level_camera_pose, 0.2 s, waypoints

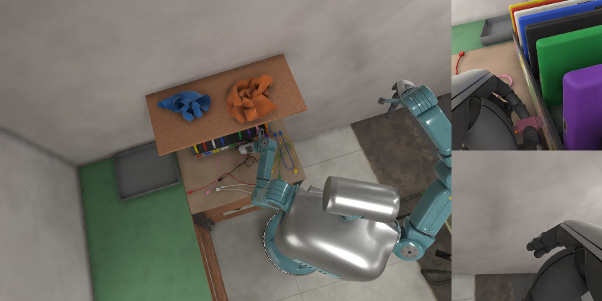R 511 999 516, 0 100 0, 39 0 92, 96, tips 15 -12 123, 21 106 124, 4 106 125. L -52 1628 594, -23 86 46, 91 2 41, 3, tips 18 -34 106, 19 -59 108, 6 -45 63. Base. Camera 1653, -9 94 33, 100 9 0
R628750379500600500539500592096t500500500i500500500m500500500 L487907399477586546591502541003t500500500i500500500m500500500 B500500500

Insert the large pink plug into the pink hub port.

L487907400477586546590501543000t502483490i503518489m500501500
